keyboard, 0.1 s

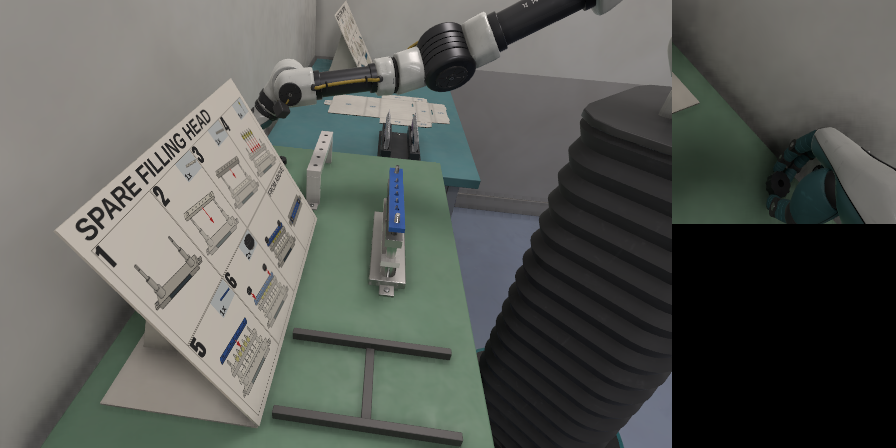R -184 451 826, 0 100 0, -99 0 -13, 22, tips 16 27 124, 24 66 125, 6 63 126, -10 40 63, -21 39 57. Base. Camera 470, 3 59 81, 100 -6 0

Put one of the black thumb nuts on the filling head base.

> d1 r15 x15 ring 0 0 -2
